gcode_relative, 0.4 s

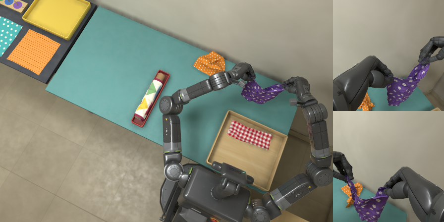R 626 -76 454, 24 46 -85, 93 15 34, 0, tips 14 38 126, 21 49 125, 4 48 126, -12 47 122, -27 49 109. L 605 71 427, 19 -67 -72, -97 -1 -25, 0, tips 15 -39 125, 21 -51 126, 4 -47 126, -12 -47 122, -27 -49 110. Base. Camera -42 231 1626, 25 11 -96, 43 -90 1

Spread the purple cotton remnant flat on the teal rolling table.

G4 P0
